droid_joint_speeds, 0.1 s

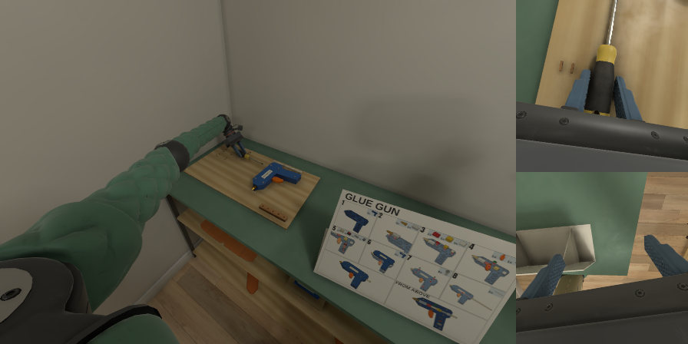R joints 101 81 -89 110 -84 100 -150, 645 -560 1167, 0 0 -100, 0 -100 0, 110. L joints 69 30 -66 28 106 -94 -112, 986 435 828, -17 -59 -79, -96 27 1, 33. Torso joints 712. Base. Head 20 40. Camera 144 27 1480, 71 26 -65, 34 -94 0

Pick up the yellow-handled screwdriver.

[0.00, 0.00, 0.00, 0.00, 0.00, 0.00, 0.00, 0.00, 0.00, 0.00, 0.00, 0.00, 0.00, 0.00, 0.00, 0.83, 0.000, 0.000, 0.000, 0.00, 0.00, 0.00]
